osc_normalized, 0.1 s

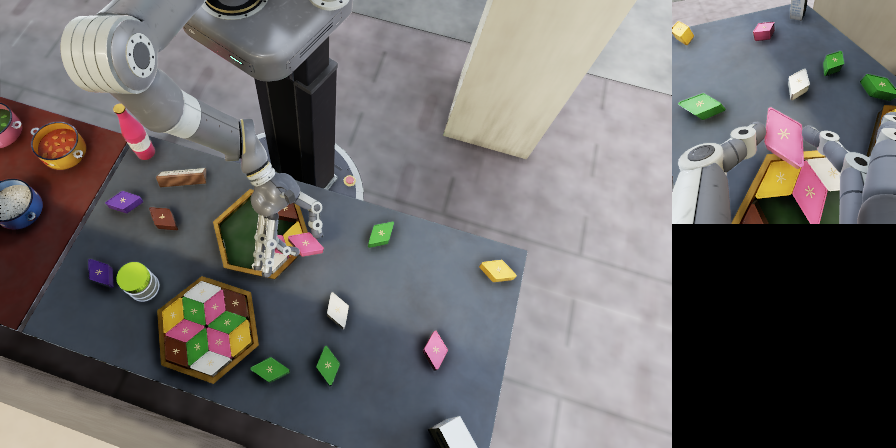R 305 363 913, 15 72 -67, 98 -20 0, 45, tips 0 -35 176, 30 120 162, 0 33 178, -30 120 162. Camera 628 681 2034, -33 -23 -92, -60 80 2

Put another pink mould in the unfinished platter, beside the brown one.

[0.042, -0.020, 0.007, -0.011, 0.002, -0.110, 0.61, 0.000, 0.000, 0.000, 0.000, 0.000, 0.000, 0.000, 0.000, 0.000, 0.000, 0.000, 0.000]
